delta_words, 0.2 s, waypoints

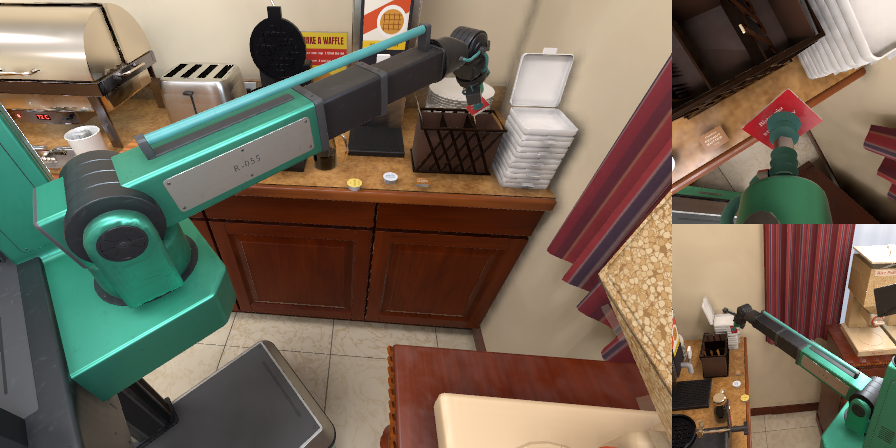R 370 357 833, 47 82 32, 86 -36 -36, 0. Camera 1474, 0 68 73, 100 0 0

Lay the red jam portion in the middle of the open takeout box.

R right 39 up 4 away 1 tipnear 3 cw 5 tipleft 8
